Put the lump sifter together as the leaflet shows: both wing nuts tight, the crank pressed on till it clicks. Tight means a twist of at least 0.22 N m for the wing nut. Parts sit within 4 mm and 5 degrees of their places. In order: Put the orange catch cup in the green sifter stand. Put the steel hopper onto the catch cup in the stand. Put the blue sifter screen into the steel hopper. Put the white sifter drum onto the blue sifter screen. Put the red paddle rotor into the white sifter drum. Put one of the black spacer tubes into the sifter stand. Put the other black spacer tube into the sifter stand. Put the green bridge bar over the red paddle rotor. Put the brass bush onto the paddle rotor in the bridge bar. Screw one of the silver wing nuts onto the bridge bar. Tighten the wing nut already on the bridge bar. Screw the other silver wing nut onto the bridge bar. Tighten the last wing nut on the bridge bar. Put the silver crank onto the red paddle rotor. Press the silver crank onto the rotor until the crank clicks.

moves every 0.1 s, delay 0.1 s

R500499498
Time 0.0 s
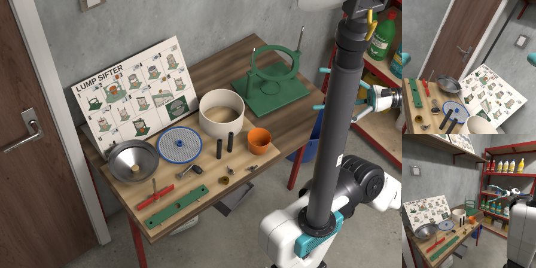C553 R592794497400507499499503600175t500404700i583548700m417548700e676852435

R500498499t500506500i495497500m505497500
R500496499t500512500i490494500m510494500
Rt500512500i490494500m510494500
Rt500511500i491495500m509495500
R499498498t500511500i490495500m510495500
Rt500511500i490495500m510495500
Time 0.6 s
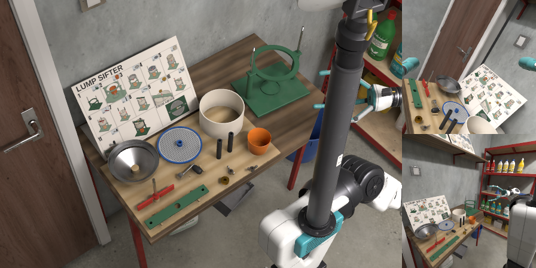C553 R592794497400507499499503600151t500418700i571541700m429541700e676852436

Rt500511500i491495500m509495500
Rt500511500i491494500m509494500
Rt500511500i491494500m509494500
Rt500511500i490494500m510494500
R499498498t500511500i490495500m510494500
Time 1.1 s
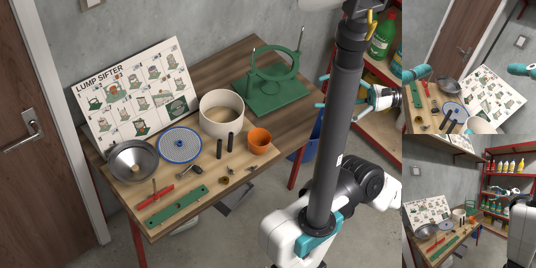C553 R592793497400507499499503600115t500437700i556532700m444532700e676852436

R499498497t500511500i490494500m510494500
Rt500511500i490494500m510494500
Rt500512500i490494500m510494500
Rt500512500i490494500m510494500
Rt500512500i489494500m511494500
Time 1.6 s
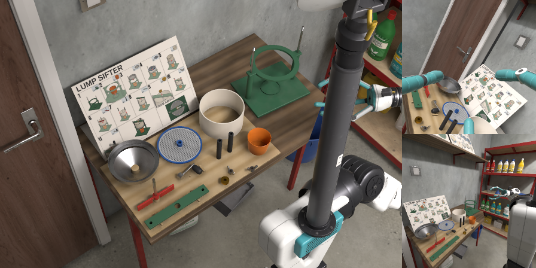C553 R591793496400507499499503600075t500457700i539522700m461522700e676852436

Rt500512500i489494500m511494500
Rt500513500i489494500m511494500
R500498498t500511500i489494500m511494500
R500495498t500506500i495497500m505497500e495503504
R500491498t500503500i495497500m505497500e489504510
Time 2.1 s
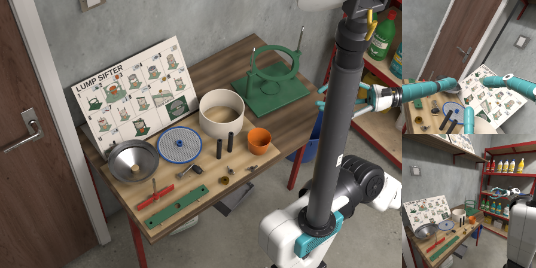C553 R592793496400507499499503600036t500477700i522513700m478513700e676852436

R500485498t500505498i495497498m505497498e484502514
R500480498501500500500t500509498i489494497m511494497e483497514
R500474497t500499500i500499500m501500500e484490514
R500469498t500496501i503501501m497502501e486485515
R500464498i505503502e488480518
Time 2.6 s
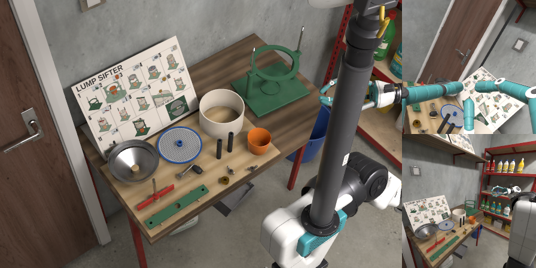C553 R592786496400506499499502600022t500482699i515509698m485509698e670850442

R500465498e490478516
R500469498e491478511
R499472499e492478506
R499472499e492478505
R499471499e493477506
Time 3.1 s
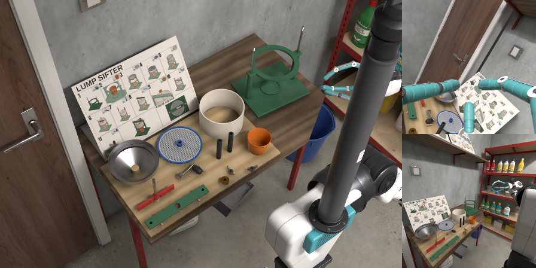C553 R592773496400507499499502600030t500479699i519511700m482511699e666841447

R499471499e493477505
R500471499e493476505
R499471499e493475505
R499471498e493475504
R499471498e494475504
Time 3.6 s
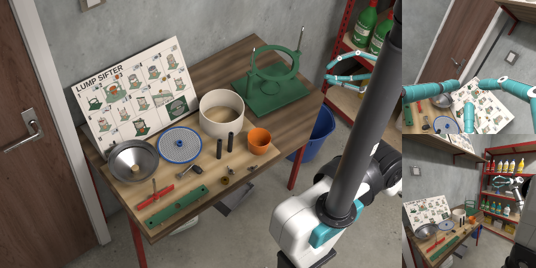C553 R592763496400507499499502600030t500479699i519511700m482511699e664834449

R499472499e494475503
R499471499e494475503
R499471499e494474504
R499472498e494475503
R500473498e494475503
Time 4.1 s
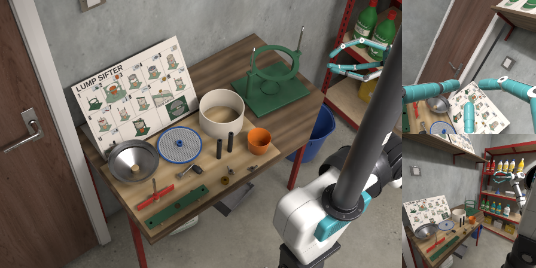C553 R592752496400507499499502600030t500479699i519511700m482511699e661823450

R500473499e494475503
R499471499499500500500e494474504
R499471499e494474504
R499471499e494474504
R499471499e494474504
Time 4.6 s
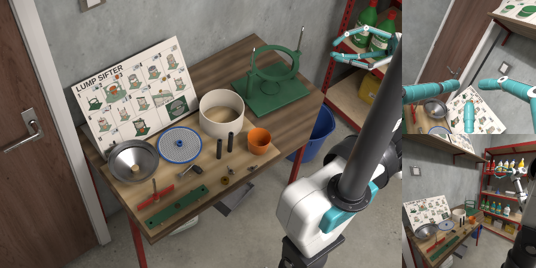C553 R592741496400507499499503600030t500479699i519511700m482511699e659813452

R499471498e493475505
R499473498e492476504
R499478498e490479501
R500483498e490483500
R500489499e491490501
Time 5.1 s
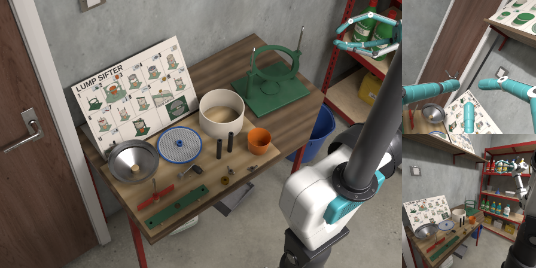C553 R592730496400507499499503600030t500479699i519511700m482511699e655802453

Re494496503
hold
R499498498
hold
hold
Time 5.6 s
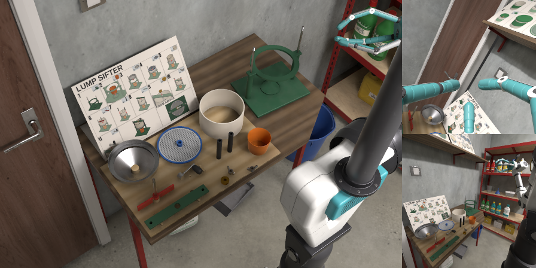C553 R592728496400507499499503600030t500479699i519511700m482511699e653801454

hold
B501501502
B510504512
B524511527
B534516539
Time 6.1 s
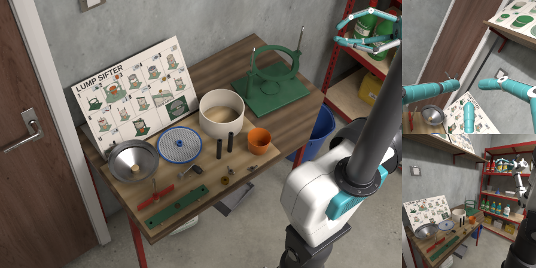C553 R588728497400506497497503600030t500479699i519511700m482511699e647801460

B535518541
B528513532
B514506516
hold
hold
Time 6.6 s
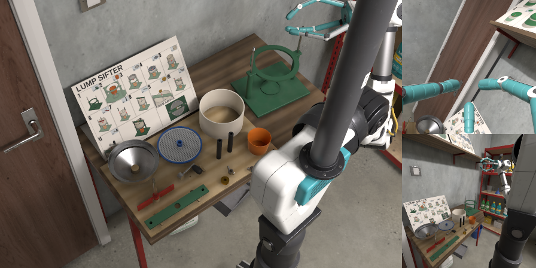C553 R560728506401507486486503599030t500479699i519511700m482511699e629801472

R506500502
hold
hold
hold
hold
